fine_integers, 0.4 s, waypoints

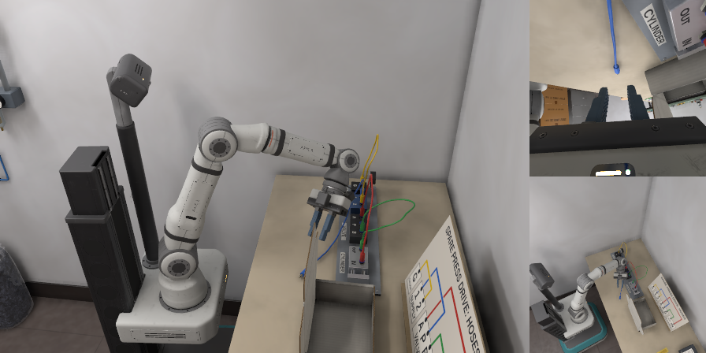R 474 -16 87, -35 -64 -69, 80 -58 14, 27. Base. Camera 437 -1088 965, -8 84 -54, 100 7 -5
47424,-1580,8715,22837,10756,-8749,2738,0,0,0

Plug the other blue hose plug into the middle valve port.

47735,-3396,8117,23117,11770,-10020,2738,5,0,-5
